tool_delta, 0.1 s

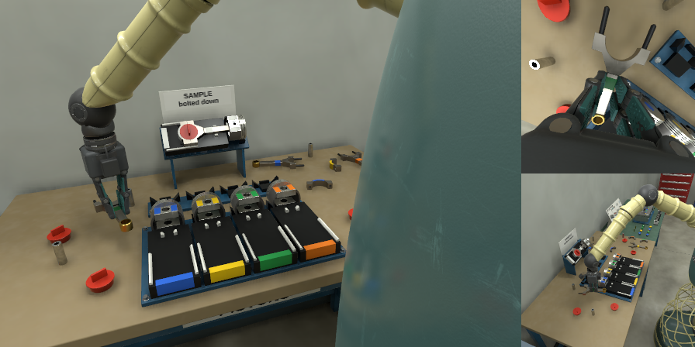R -350 378 681, -1 100 1, 81 0 59, 19. Base. Camera 473, -1 41 91, 100 4 0

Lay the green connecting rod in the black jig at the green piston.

R481521474500499469492 B500500500
